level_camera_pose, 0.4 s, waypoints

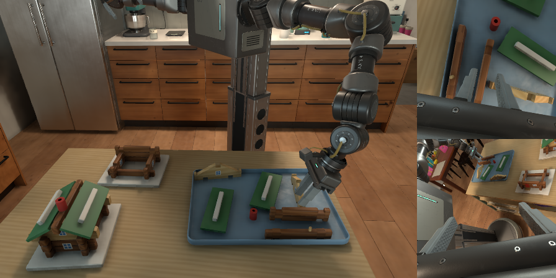R -327 117 1239, 58 59 -55, -81 38 -45, 110. L 252 547 605, -43 90 2, 4 0 100, 33. Base. Camera 639, -1 51 86, 100 2 0
R418529560558559445419538455110 L563637401457590502504500600033 B500500500

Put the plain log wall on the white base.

L561650401
